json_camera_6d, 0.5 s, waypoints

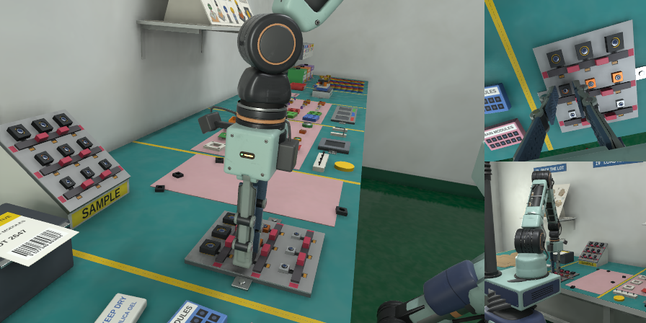R 8 121 540, -8 94 34, 31 -30 90, 30. Base. Camera 330, 8 -94 -34
{"arm": {"position": [0.008, 0.121, 0.540], "rotation": [-0.947, -0.180, 0.265, 0.310, -0.299, 0.902], "gripper": 0.030}, "base": [0.000, 0.000, 0.000]}

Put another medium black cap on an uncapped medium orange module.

{"arm": {"position": [0.045, 0.086, 0.564], "rotation": [-0.956, -0.173, 0.236, 0.280, -0.304, 0.911], "gripper": 0.030}, "base": [0.000, 0.000, 0.000]}
